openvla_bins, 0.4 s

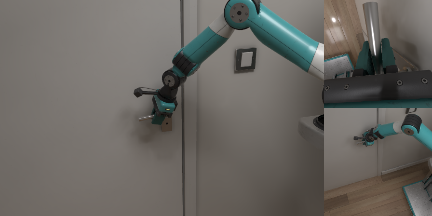R -20 40 1228, -33 76 56, -22 -64 74, 16. Camera 1489, -3 -93 -36

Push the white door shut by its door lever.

129 126 133 129 126 128 0
